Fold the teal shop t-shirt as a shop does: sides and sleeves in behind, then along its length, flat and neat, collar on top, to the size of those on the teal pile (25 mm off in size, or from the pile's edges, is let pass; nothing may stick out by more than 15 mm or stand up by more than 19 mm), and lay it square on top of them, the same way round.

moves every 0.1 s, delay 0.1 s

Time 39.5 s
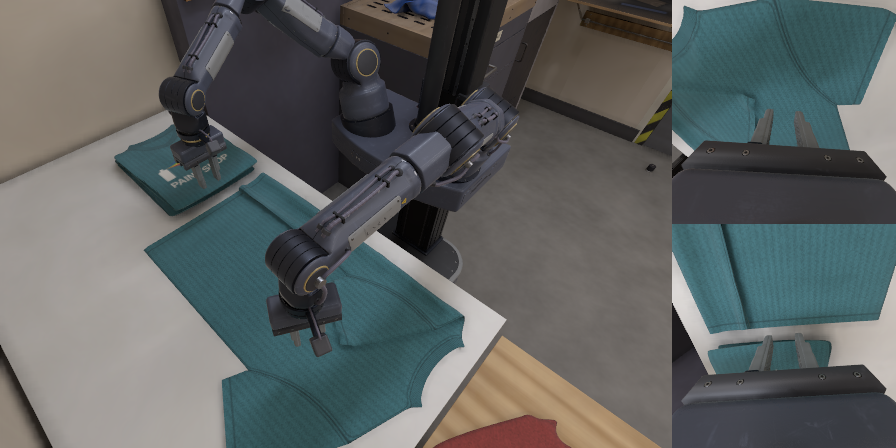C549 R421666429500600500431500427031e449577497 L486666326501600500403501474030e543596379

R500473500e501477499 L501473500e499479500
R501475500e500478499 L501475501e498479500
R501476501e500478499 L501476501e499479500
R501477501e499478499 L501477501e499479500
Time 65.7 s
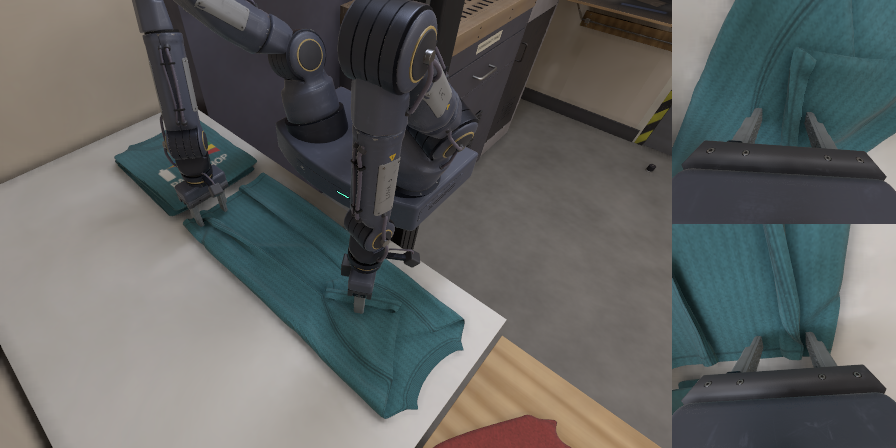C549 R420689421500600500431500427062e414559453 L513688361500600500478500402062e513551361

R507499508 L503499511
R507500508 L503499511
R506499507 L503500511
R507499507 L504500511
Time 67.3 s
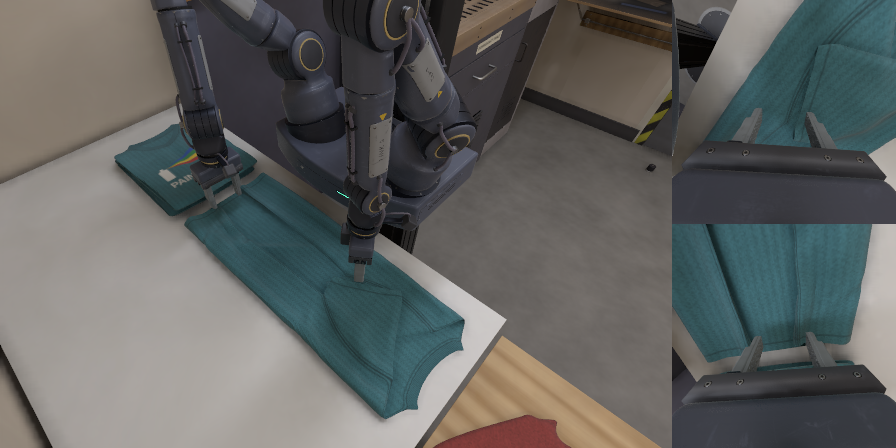C549 R428681429500600500425500433062e421550459 L512681376499600500487499401062e510544375

R503483497500512500500 L483483500500493500494
R503484496500513500500 L478484499500491500500
R503483494500515500500 L473483497500490500496
R503484493500517500500 L469483496500490500500
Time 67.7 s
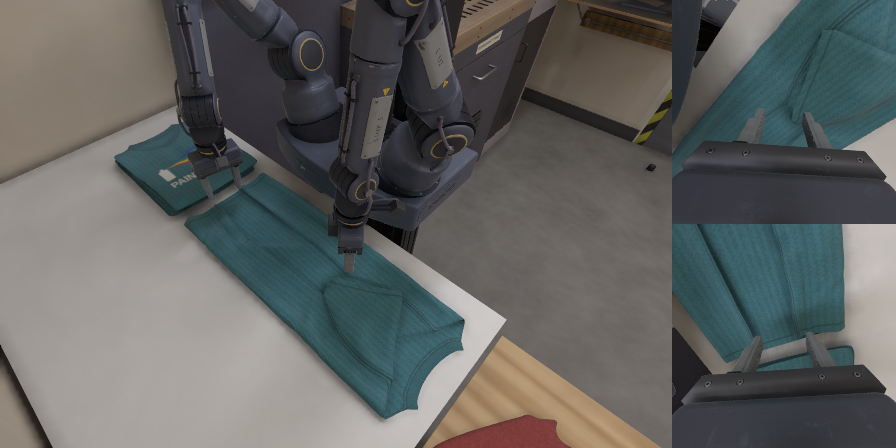C549 R429673428500600500415500447062e425545464 L504673376499600499498499400054e516537383

R503485493500518500490 L468484495500490500500e497496516
R503490496500512500500 L480491497500493500500e496499510
Le498500503
R501499500
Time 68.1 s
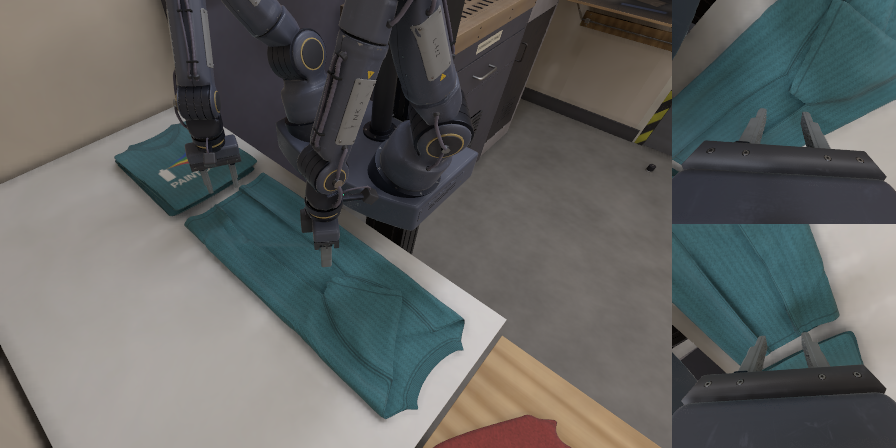C549 R430667425500600500405500468050e428542466 L492667374500600499511499401050e516535390

L501499500
hold
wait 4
L502500500
hold
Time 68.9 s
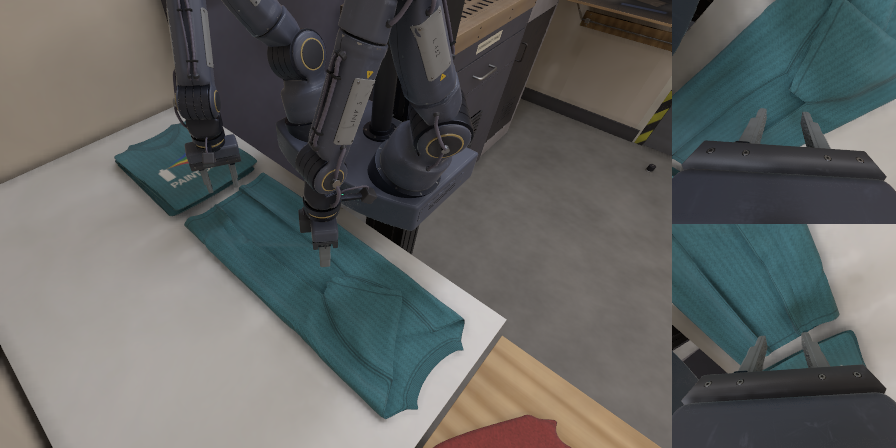C549 R430667425500600500405500468050e428542466 L492667374500600499511500401050e516535390

hold
hold
B496499495
B483498482
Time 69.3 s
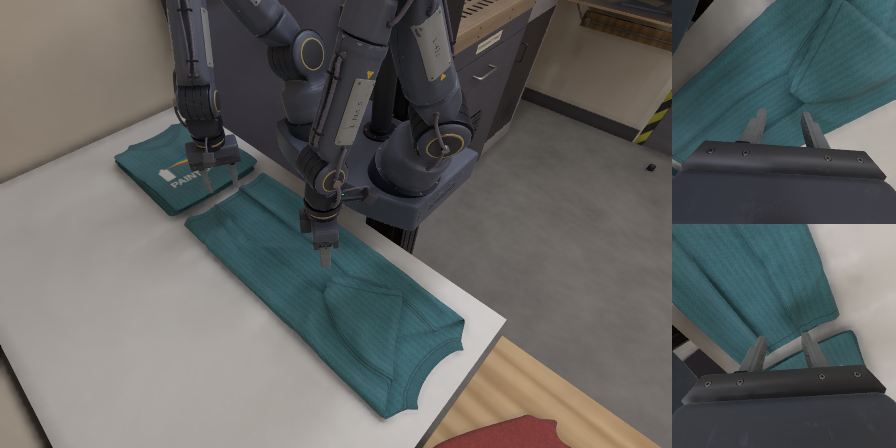C549 R430667425500600500405500468050e428542466 L492667374500600500511500401050e516535389

B468496465
B457495452
B455494450
B462495458
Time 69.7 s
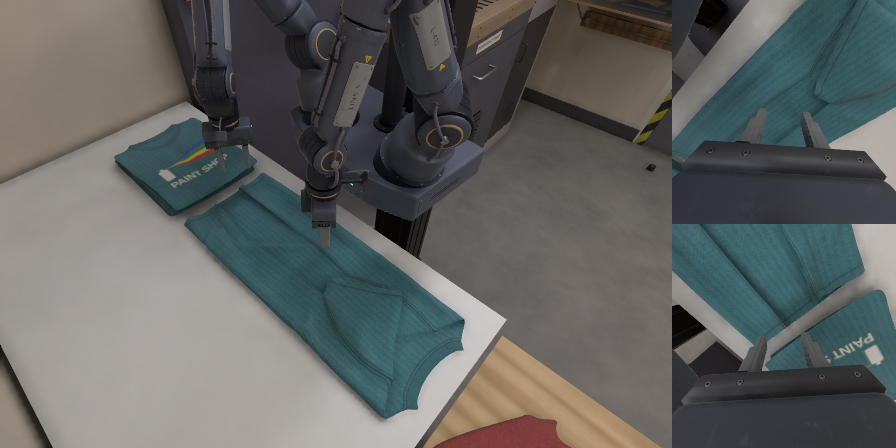C549 R436667447500600500402500479050e437542484 L493667390500600499500499400050e518535400

B476497473
hold
hold
hold
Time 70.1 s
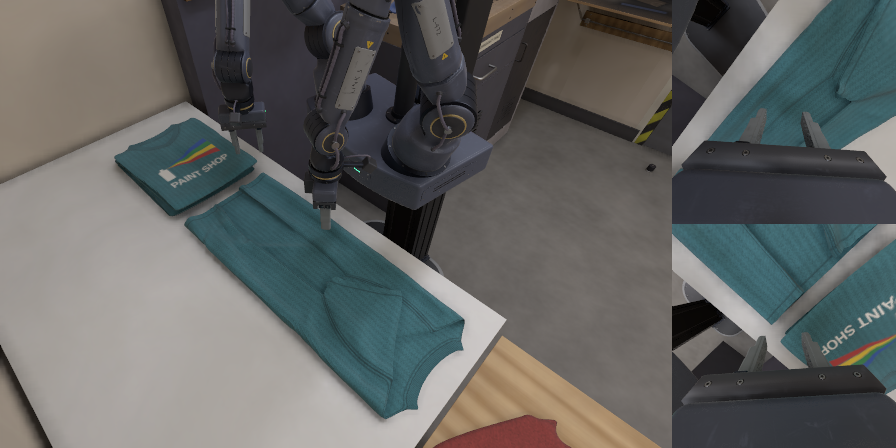C549 R441667460500600500401500485050e447542501 L494667399500600499493499400050e519536410

hold
L502499502
R502499501
hold
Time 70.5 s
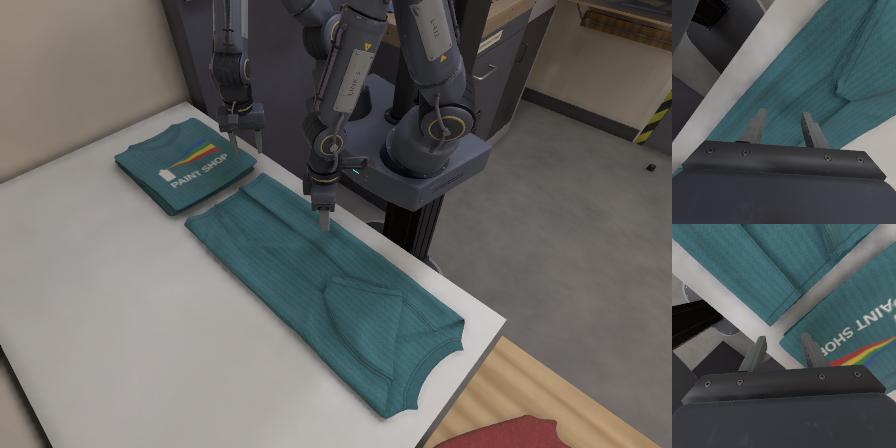C549 R441667459500600500401500485050e446542500 L493667398500600499494499400050e519535409

hold
R502499500500503500500 L491499501500497500500
R502499500500505500497 L481499502500494500497
R502500499500507500500 L473499503500492500500
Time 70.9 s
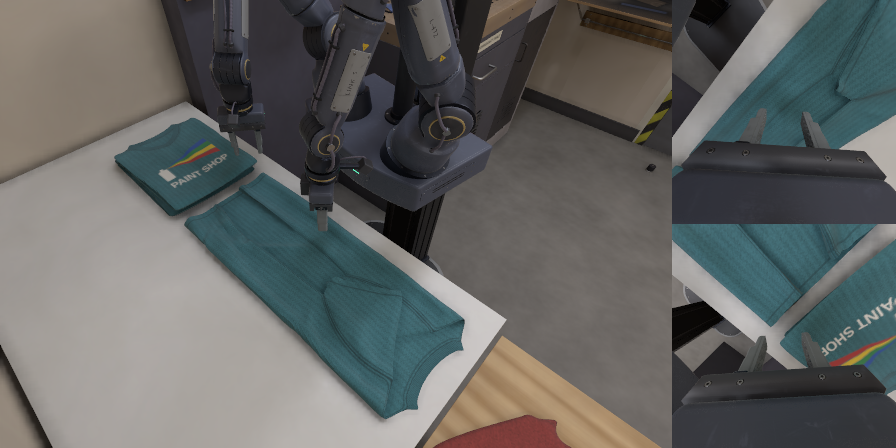C549 R441667459500600500401500488050e446542500 L490667398500600500497499400050e518536410

R502500499500507500500 L472500504500491500500
R503500498500508500500 L470500504500491501500
R504499498500509500500 L467499504500490501500
R504500498500509500500 L466499504500489500500
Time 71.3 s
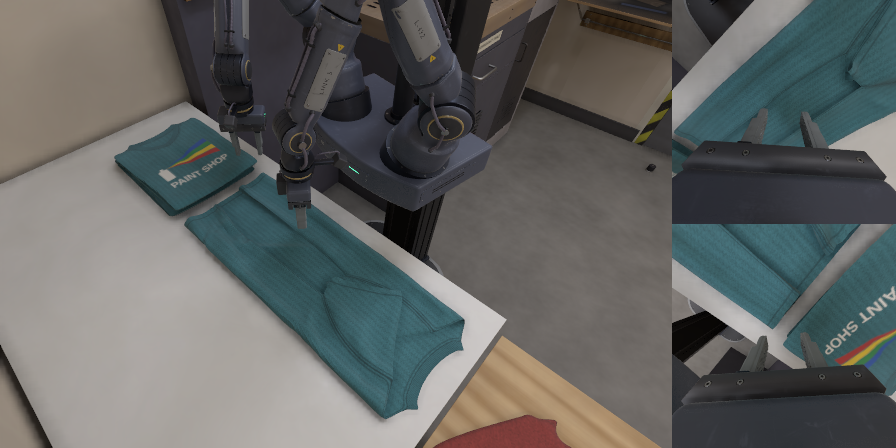C549 R441667458500600500400500499047e447542499 L478668400500600499510499400047e512539414

R503500499500510500496 L465499504500489500496
R503500498500510500500 L464500505501489500500
R504500498500511500500 L463500505501489501500
R504501498500511501500 L464499506500489501500
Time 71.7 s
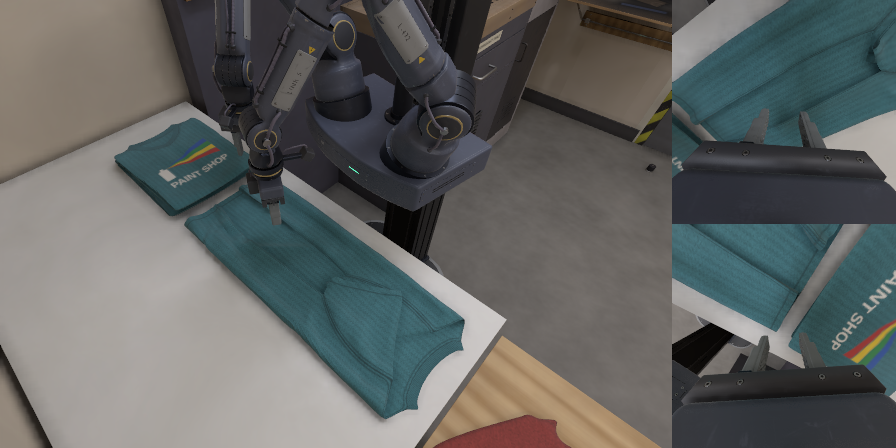C549 R442668457500600500401500514043e448541497 L462668402500600500526500403043e504543418

R504501498500511501500 L463499507500489500500
R504501498500511500500 L465499507500489500500
R504501497500512500496 L465500507500489501497
R504501497500512500500 L467500508500489501500
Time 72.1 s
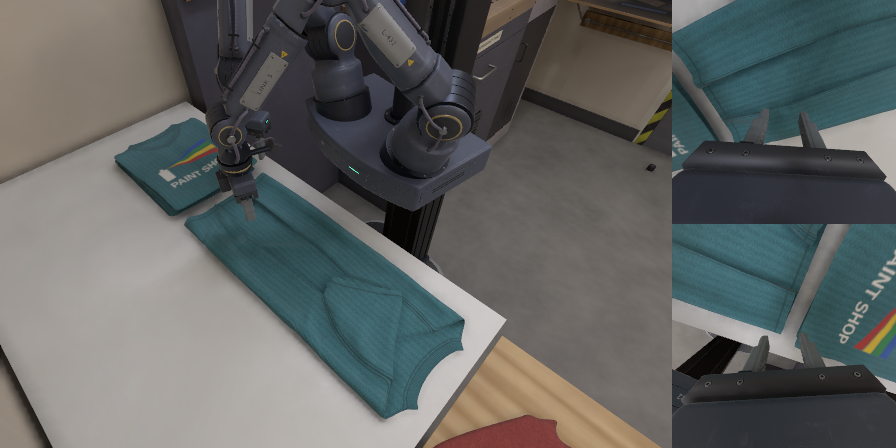C549 R444668456500600500405500530043e449541494 L446667405501600500542500409043e496550423

R504502497500512500495 L466501509500489500495
R504504497500512500500 L466503510500489500500
R504506496500513500500 L466506511500489501500
R504507496500514500500 L467509511500489501500e481528511
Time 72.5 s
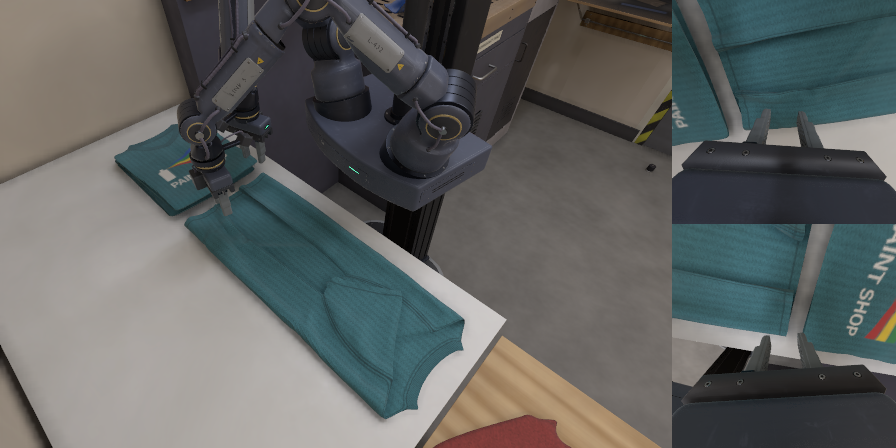C549 R445670455500600500412500547038e450541490 L431669409501600500556500417038e489558428

R503508496500513500500 L469511510500490500500
R504510496500511500500 L472511509500491500500
R503510497500510500500 L477511508500492501500
R503510498500508500500 L483512507500494501500
